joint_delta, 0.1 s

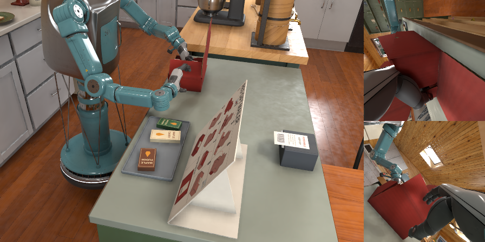R joints 35 19 0 68 114 -80 -99, 560 -166 82, 37 80 -48, -2 52 85, 76, tips 15 1 124, 21 92 125, 4 92 125. L joints 37 36 -47 111 22 -42 -42, 569 114 31, 81 12 -57, -14 99 0, 0, tips 16 -31 123, 21 -43 123, 5 -45 123. Torso joints 261. Base. Camera 795 -1454 739, -15 82 -56, 98 21 4

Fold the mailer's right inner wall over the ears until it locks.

R490486474567459547538501t500500500i500500500m500499500 L490500501493484519497500t505467484i497521487m501510494 B500500500
